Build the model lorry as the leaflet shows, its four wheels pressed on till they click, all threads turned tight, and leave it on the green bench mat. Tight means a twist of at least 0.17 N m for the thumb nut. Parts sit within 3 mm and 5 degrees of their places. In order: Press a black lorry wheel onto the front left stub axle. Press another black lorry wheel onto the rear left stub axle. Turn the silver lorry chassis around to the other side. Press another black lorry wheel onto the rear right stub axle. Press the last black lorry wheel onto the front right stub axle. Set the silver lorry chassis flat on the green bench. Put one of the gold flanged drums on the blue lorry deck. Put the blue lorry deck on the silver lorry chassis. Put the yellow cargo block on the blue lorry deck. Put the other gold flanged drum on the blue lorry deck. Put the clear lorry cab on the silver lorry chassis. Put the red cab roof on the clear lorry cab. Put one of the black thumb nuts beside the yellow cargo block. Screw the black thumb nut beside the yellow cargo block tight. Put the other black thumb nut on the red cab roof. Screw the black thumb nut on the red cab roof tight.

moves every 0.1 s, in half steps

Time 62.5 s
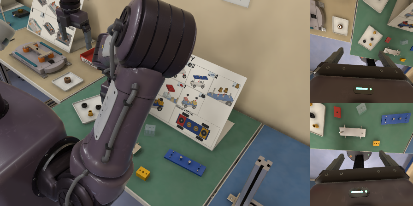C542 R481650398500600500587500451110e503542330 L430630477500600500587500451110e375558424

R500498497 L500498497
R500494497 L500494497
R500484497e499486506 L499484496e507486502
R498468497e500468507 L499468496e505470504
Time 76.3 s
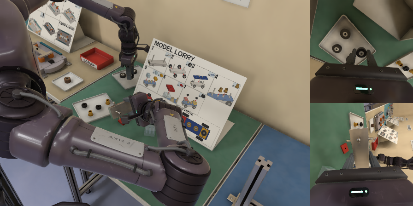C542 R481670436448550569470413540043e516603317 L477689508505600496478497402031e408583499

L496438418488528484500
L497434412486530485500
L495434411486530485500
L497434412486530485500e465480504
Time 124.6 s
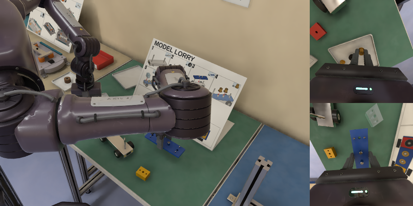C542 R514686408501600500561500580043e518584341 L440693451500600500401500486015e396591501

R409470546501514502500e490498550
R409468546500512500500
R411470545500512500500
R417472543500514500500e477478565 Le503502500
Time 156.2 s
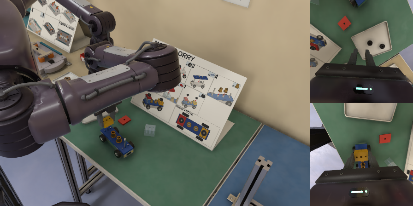C542 R463682424500600500573500568039e506582372 L457676463500600500400500495024e400581501

R500510497e498498504
R500508497500500500500
R499506498
R498508497
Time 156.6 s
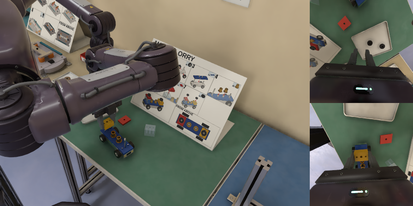C542 R463684424500600500573500568039e505583372 L457676463500600500400500495024e400581501

R499508496
hold
hold
R499498498
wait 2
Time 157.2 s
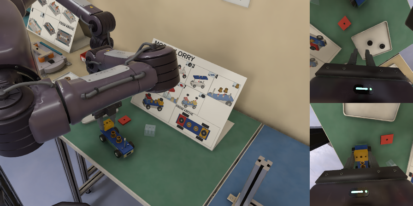C542 R463685423500600500573500568039e505583373 L457676463500600500400500495024e400581501

R500504497
R500512497
R498514497
R498518497
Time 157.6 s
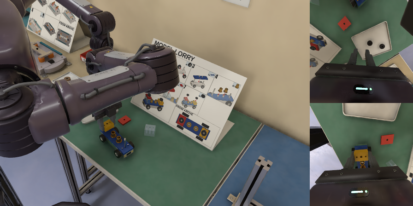C542 R463687423500600500573500568039e505584373 L457676462500600500400500495024e400581501

R499522498
R500512497
R499506496
R499504496
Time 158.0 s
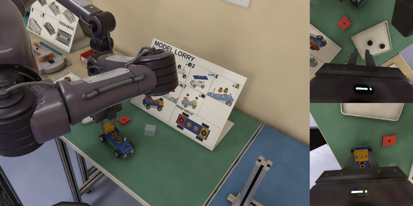C542 R463690423500600500573500568039e505586373 L457676463500600500400500495024e400581501

hold
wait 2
R500500497500500500510
R499500498500502500509
hold
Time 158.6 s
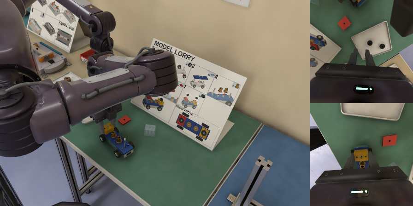C542 R463690423500600500573500568045e504587373 L457676463500600500400500495024e400581501

R500500497500498500500
hold
R499496498
R499480498
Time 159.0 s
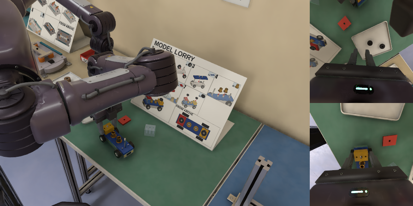C542 R463690424500600499573501569048e504587373 L457676463500600500400500495024e400581501

R501464494 L501500494502500499504
R519454478502498499500 L515502484502502499500
R539454458500496500500 L536504471500504500513
R563466440500494500500 L558508457500506500500
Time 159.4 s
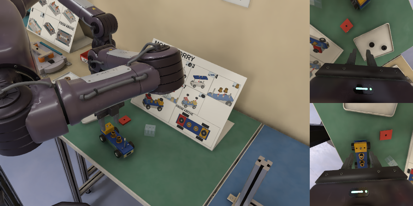C542 R467681419500600500572500570048e509581367 L461676460500600500400500496036e406581500

R577482427500492500500e539470416 L573512445500508500511
R583490420500492500500e535470406 L581512439500508500500
R581490421500490500500e528476401 L583512435500508500508
R578488421500490500500e520480400 L583514435502508499500
